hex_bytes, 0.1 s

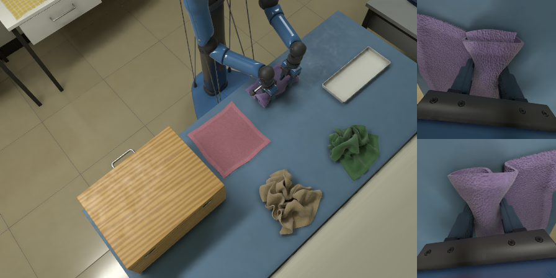R 206 1584 1005, 14 98 11, -65 0 76, 46. L 303 1584 1088, -14 98 -11, 65 0 -76, 45. Base. Camera 2425, -6 90 43, 100 7 0

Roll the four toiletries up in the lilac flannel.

8048027FE80080080089B7FF8008007FB80C8018EE800800800
